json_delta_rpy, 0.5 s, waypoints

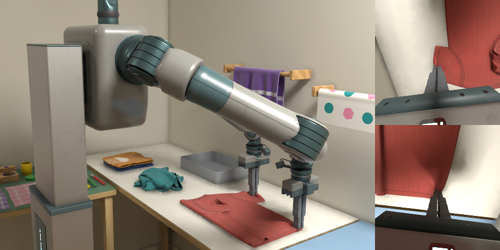R 595 -309 15, 2 0 -100, 100 0 2, 4. L 669 -1 17, 2 0 -100, -100 0 -2, 3. Base. Camera -458 -1207 631, 54 82 -20, 83 -55 1

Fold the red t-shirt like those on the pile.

{"right": {"position": {"x": -11.7, "y": -0.9, "z": 12.6}, "rotation": {"roll": -0.3, "pitch": -8.7, "yaw": 0.0}, "grip": 0.01}, "left": {"position": {"x": -26.0, "y": 0.5, "z": 49.0}, "rotation": {"roll": 0.0, "pitch": -8.1, "yaw": 0.0}, "grip": 0.01}}
